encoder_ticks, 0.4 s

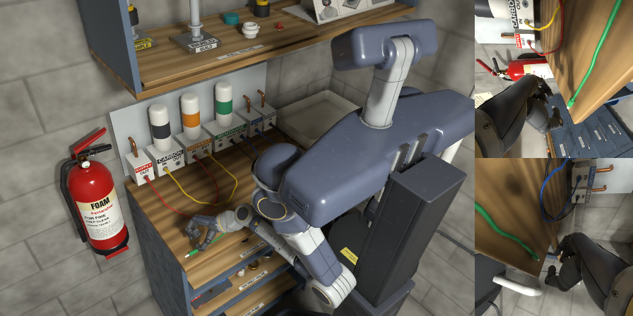R joints 16 -18 -34 107 -65 -75 17, 349 -267 55, -12 -72 -68, 99 -16 0, 13, tips 17 27 107, 17 67 107, 6 44 74, -10 40 66, -21 39 59. L joints 34 -29 -30 111 -61 -46 0, 350 307 47, -1 73 -68, -100 -1 0, 13, tips 18 -27 106, 17 -67 107, 6 -43 74, -10 -41 66, -21 -39 59. Torso joints 717. Base. Camera -330 622 1040, 62 -45 -65, -58 -82 1
2225,1840,1662,3268,1307,1200,2237,13,17,27,107,17,67,107,6,44,74,-10,40,66,-21,39,59,2429,1714,1712,3315,1356,1526,2044,13,18,-27,106,17,-67,107,6,-43,74,-10,-41,66,-21,-39,59,717,0,0,2048

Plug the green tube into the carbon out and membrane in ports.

2225,1842,1662,3269,1309,1199,2234,13,17,27,107,17,67,107,6,44,75,-10,40,66,-21,39,59,2430,1717,1715,3313,1361,1527,2041,13,18,-27,106,18,-66,108,6,-43,74,-10,-40,65,-21,-39,59,717,0,0,2048
